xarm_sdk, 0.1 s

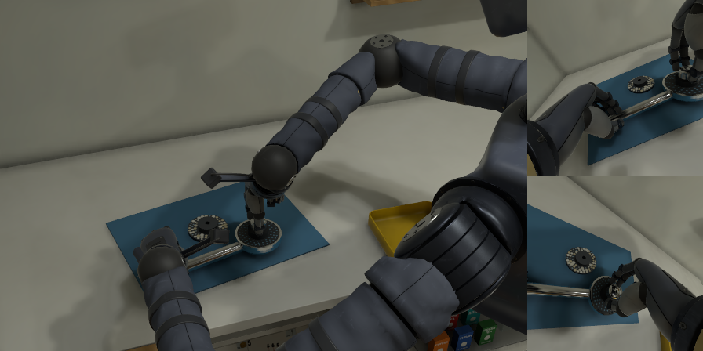R 506 23 62, 1 0 -100, 69 -72 0, 30, tips 14 24 124, 24 70 126, 5 70 126, -10 43 56, -22 42 51. L 569 170 26, 8 -42 -91, -87 41 -26, 12, tips 15 -31 124, 22 -58 125, 5 -60 124, -12 -60 121, -28 -56 109. Base. Camera -128 863 926, 48 -65 -58, -80 -60 0
right.set_servo_cartesian([506.0, 22.7, 61.6, 179.8, -0.3, 43.7])
right.set_gripper_position(268)
right.move_thumb(13.9, 24.4, 124.1)
right.move_index(24.1, 69.7, 125.6)
right.move_middle(5.1, 69.6, 125.9)
right.move_ring(-9.9, 42.6, 56.2)
right.move_little(-22.1, 41.6, 50.8)
left.set_servo_cartesian([568.5, 170.1, 25.8, -163.8, -19.5, -120.7])
left.set_gripper_position(110)
left.move_thumb(15.3, -31.5, 123.9)
left.move_index(21.6, -58.1, 125.1)
left.move_middle(4.6, -59.7, 124.4)
left.move_ring(-12.2, -59.5, 121.0)
left.move_little(-27.8, -55.8, 109.2)
base.move(0.0, 0.0, 0.0)

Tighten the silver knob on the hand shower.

right.set_servo_cartesian([504.9, 21.9, 61.5, 180.2, 0.0, 70.7])
right.set_gripper_position(320)
right.move_thumb(15.0, 21.6, 124.1)
right.move_index(24.0, 72.3, 125.5)
right.move_middle(6.1, 72.6, 124.8)
right.move_ring(-10.0, 41.0, 59.8)
right.move_little(-21.1, 38.6, 54.8)
left.set_servo_cartesian([568.3, 169.3, 24.1, -164.0, -19.4, -120.6])
left.set_gripper_position(1)
left.move_thumb(17.2, -60.3, 111.9)
left.move_index(20.6, -46.1, 120.4)
left.move_middle(4.5, -48.5, 119.2)
left.move_ring(-11.9, -53.4, 118.5)
left.move_little(-27.7, -55.8, 109.2)
